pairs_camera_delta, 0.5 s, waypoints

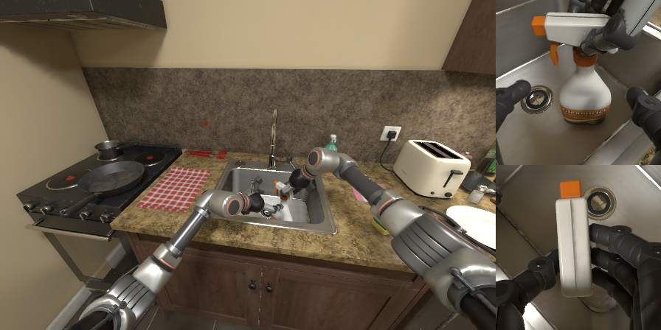R 160 109 801, -35 54 77, 75 -33 57, 18, tips 0 -20 145, 23 16 146, 0 16 146, -23 16 146. L 88 136 763, 67 6 74, 64 46 -62, 86, tips 0 53 145, 23 -103 129, 0 -51 147, -23 -103 129. Base. Camera 1481, 0 -87 -50

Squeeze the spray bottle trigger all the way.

R: position x=+0 y=-2 z=-2 grip=-15 thumb thumb_x=+0 thumb_y=+31 thumb_z=-16 index index_x=+0 index_y=-18 index_z=-8 middle middle_x=+0 middle_y=-17 middle_z=-8 ring ring_x=+0 ring_y=-18 ring_z=-8 | L: position x=+0 y=+0 z=-1 grip=+1 thumb thumb_x=+0 thumb_y=+1 thumb_z=+0 index index_x=+0 index_y=+0 index_z=+0 middle middle_x=+0 middle_y=-1 middle_z=+0 ring ring_x=+0 ring_y=+0 ring_z=+0 | base forward=+0 left=+0 turn_left=+0.0
